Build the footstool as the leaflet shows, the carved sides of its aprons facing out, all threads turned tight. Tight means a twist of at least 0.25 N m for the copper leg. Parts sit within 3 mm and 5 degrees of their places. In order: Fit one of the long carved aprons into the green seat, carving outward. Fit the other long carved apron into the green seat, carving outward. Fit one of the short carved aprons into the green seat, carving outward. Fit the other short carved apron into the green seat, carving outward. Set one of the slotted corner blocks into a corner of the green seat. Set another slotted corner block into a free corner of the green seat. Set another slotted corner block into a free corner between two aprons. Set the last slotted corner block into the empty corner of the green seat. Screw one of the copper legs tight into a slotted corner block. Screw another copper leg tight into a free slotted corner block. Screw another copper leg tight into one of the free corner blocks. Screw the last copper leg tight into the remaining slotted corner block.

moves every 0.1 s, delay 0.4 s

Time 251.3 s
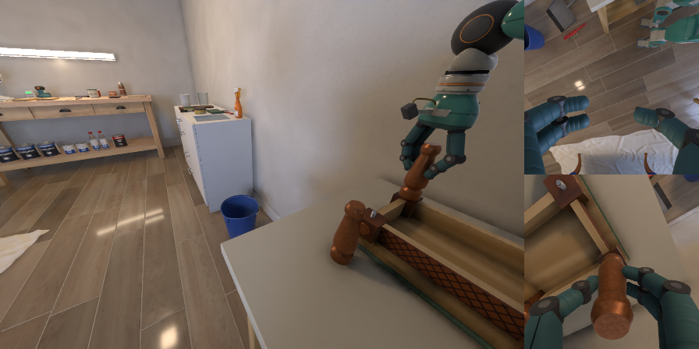C528 R586543337500600499508501600025t500478645i512520646m488521646e614478267 L425492290500600500504500400048t500533630i512468631m488468630e371447241 E500528

R501500501500559500500e500499500
R501500500500559499500
R501500500500558499500
R501500500500558500500
R501500500501558500500
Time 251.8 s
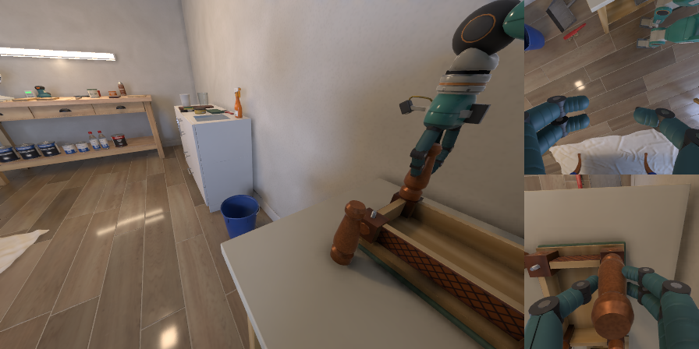C528 R586543337499600500591501541025t500478645i512520646m488521646e614479267 L425492290500600500504500400048t500533630i512468631m488468630e371447241 E500528

R501500500501554500500e501500499
R501500500500534500500
R500500500500513500500
hold
hold
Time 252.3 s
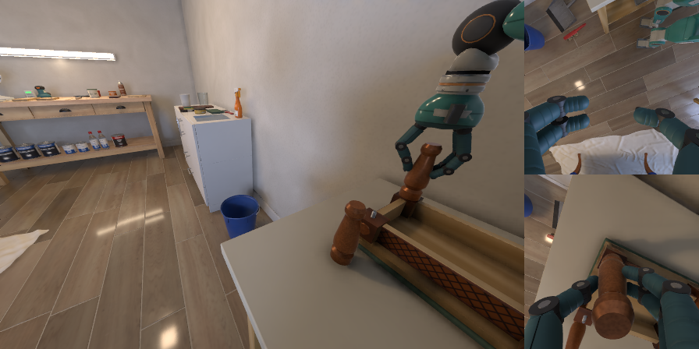C528 R586543337500600501580501440025t500478645i512520646m488521646e614479267 L425492290500600500504500400048t500533630i512468631m488468630e371447241 E500528

Rt500524489i500482493m500481493
R500500499500498500500t500509497i500494498m500493498
R500500499500490500500t500499500i500501500m500501500
R500500500500479500500t500498500i500502500m500502500
R500500500500463500500t500498500i500503500m500503500
R500501500499450500500t500497500i500504500m500504500
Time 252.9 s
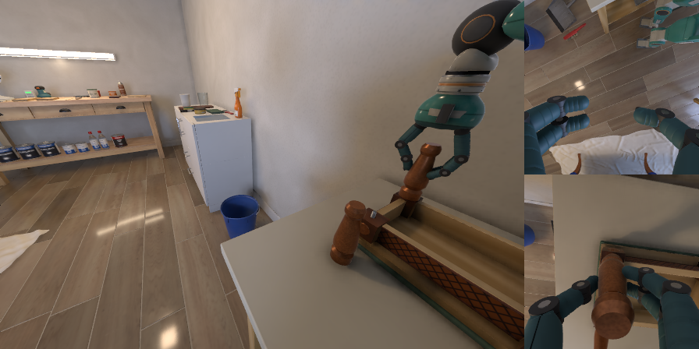C528 R586543337500600501566501425025t500478645i512520646m488521646e614479267 L425492290500600500504500400048t500533630i512468631m488468630e371447241 E500528

R500500500499444500500e500497501
R500500500500443500500
R500500500500443500500i500502500m500502500
R500499500500443500500t500499500
R500500501500443500500e499497501
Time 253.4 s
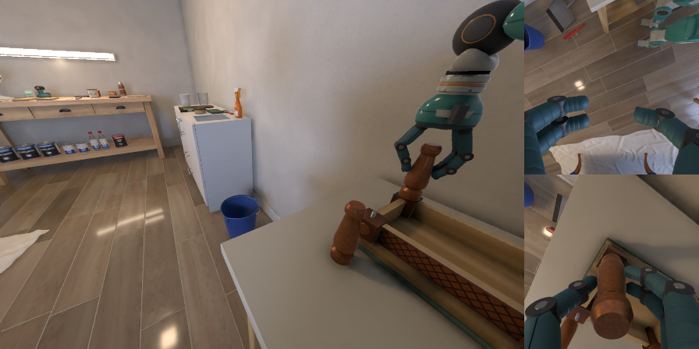C528 R586543337500600500594500467033t500474645i512524646m488524646e614479267 L425492290500600500504500400048t500533630i512468631m488468630e371447241 E500528

R500500500499443500500i500501500
R500499500499443500500
R500500500499443501500
R500501500500443501500
R500500500500443500500e500497500
